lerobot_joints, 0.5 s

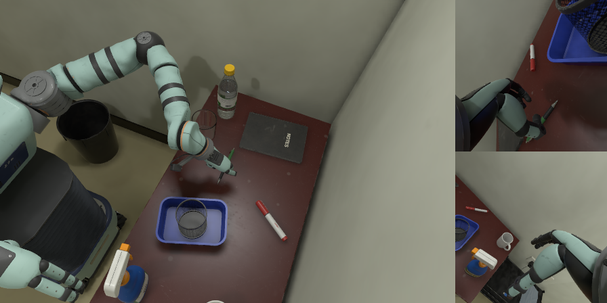R joints 156 63 -73 84 142 -129 101, 564 -131 403, 0 0 -100, 100 0 0, 81, tips 13 -10 103, 18 89 104, 3 90 105. L joints 113 79 -86 106 84 -82 79, 669 288 48, 0 26 -96, -100 1 1, 18, tips 14 -17 91, 14 -58 91, 6 -37 62. Torso joints 41. Camera 801 -111 864, -15 49 -86, 93 37 5
{"right_j1.pos": 155.7, "right_j2.pos": 63.4, "right_j3.pos": -73.3, "right_j4.pos": 84.1, "right_j5.pos": 141.8, "right_j6.pos": -129.2, "right_j7.pos": 101.4, "right_grip.pos": 100, "right_thumb_x.pos": 12.6, "right_thumb_y.pos": -10.3, "right_thumb_z.pos": 103.3, "right_index_x.pos": 17.8, "right_index_y.pos": 89.0, "right_index_z.pos": 104.3, "right_middle_x.pos": 3.4, "right_middle_y.pos": 89.6, "right_middle_z.pos": 105.3, "left_j1.pos": 113.5, "left_j2.pos": 79.3, "left_j3.pos": -86.1, "left_j4.pos": 105.5, "left_j5.pos": 83.9, "left_j6.pos": -82.2, "left_j7.pos": 78.9, "left_grip.pos": 22, "left_thumb_x.pos": 13.6, "left_thumb_y.pos": -16.8, "left_thumb_z.pos": 90.8, "left_index_x.pos": 14.2, "left_index_y.pos": -58.0, "left_index_z.pos": 91.1, "left_middle_x.pos": 5.6, "left_middle_y.pos": -36.9, "left_middle_z.pos": 61.9, "t1.pos": 41.5}

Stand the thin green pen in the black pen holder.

{"right_j1.pos": 155.7, "right_j2.pos": 63.4, "right_j3.pos": -73.3, "right_j4.pos": 84.2, "right_j5.pos": 141.8, "right_j6.pos": -129.2, "right_j7.pos": 101.4, "right_grip.pos": 100, "right_thumb_x.pos": 12.6, "right_thumb_y.pos": -10.3, "right_thumb_z.pos": 103.3, "right_index_x.pos": 17.8, "right_index_y.pos": 89.0, "right_index_z.pos": 104.3, "right_middle_x.pos": 3.4, "right_middle_y.pos": 89.6, "right_middle_z.pos": 105.3, "left_j1.pos": 112.8, "left_j2.pos": 79.2, "left_j3.pos": -86.4, "left_j4.pos": 105.7, "left_j5.pos": 82.5, "left_j6.pos": -82.1, "left_j7.pos": 79.7, "left_grip.pos": 20, "left_thumb_x.pos": 13.6, "left_thumb_y.pos": -19.8, "left_thumb_z.pos": 90.8, "left_index_x.pos": 14.2, "left_index_y.pos": -59.7, "left_index_z.pos": 91.5, "left_middle_x.pos": 5.7, "left_middle_y.pos": -36.9, "left_middle_z.pos": 62.4, "t1.pos": 41.5}
